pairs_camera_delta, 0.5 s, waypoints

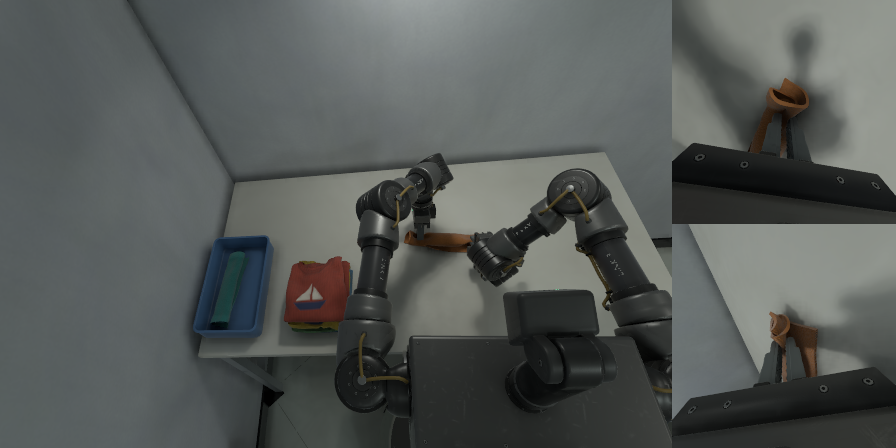R 435 53 1155, 6 -30 95, 8 95 30, 8. L 275 35 1202, 13 77 63, 8 -64 76, 9. Base. Camera 1074, -14 -55 -83

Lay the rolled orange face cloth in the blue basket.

R: position x=+0 y=-6 z=+1 rotation rx=-0.6 ry=-0.3 rz=-0.3 grip=+15 | L: position x=-1 y=+3 z=+0 rotation rx=+0.8 ry=-0.3 rz=+0.1 grip=-5 | base forward=+0 left=+0 turn_left=+0.0
